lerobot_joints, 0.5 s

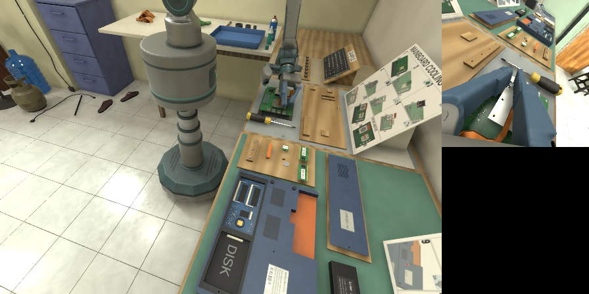R joints -5 62 111 -84 64 -17, 505 -179 876, 4 -89 -45, -98 -11 14, 7. Torso joints 274. Base. Camera 352 -940 1360, -11 69 -72, 99 17 2
{"j1.pos": -5.2, "j2.pos": 61.9, "j3.pos": 110.8, "j4.pos": -83.9, "j5.pos": 63.8, "j6.pos": -16.6, "grip.pos": 8, "t1.pos": 274.0, "forward.pos": 0.0, "left.pos": 0.0, "turn_left.pos": 0.0}

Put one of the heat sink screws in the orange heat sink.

{"j1.pos": -5.2, "j2.pos": 62.5, "j3.pos": 110.6, "j4.pos": -84.0, "j5.pos": 63.7, "j6.pos": -16.2, "grip.pos": 5, "t1.pos": 274.0, "forward.pos": 0.1, "left.pos": 0.0, "turn_left.pos": 0.0}
